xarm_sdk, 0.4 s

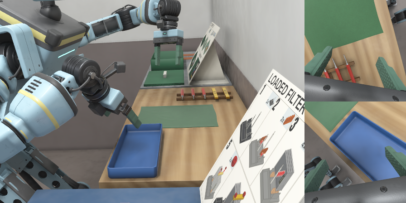R 397 -241 97, 30 57 -76, 81 -57 -11, 110. L 505 195 172, -6 -26 -96, -86 51 -8, 85. Base. Camera 598 -1193 413, -11 96 -27, 99 10 -6
right.set_servo_cartesian([396.9, -241.4, 96.9, -171.5, -39.7, 49.3])
right.set_gripper_position(850)
left.set_servo_cartesian([504.9, 194.7, 171.9, -175.1, -14.6, -121.7])
left.set_gripper_position(659)
base.move(0.0, 0.0, 0.0)

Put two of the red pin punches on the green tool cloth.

right.set_servo_cartesian([421.1, -179.5, 95.5, -177.4, -31.0, 70.4])
left.set_servo_cartesian([542.2, 249.4, 133.0, -176.7, -18.7, -105.8])
left.set_gripper_position(612)
base.move(-0.1, 0.0, 0.0)
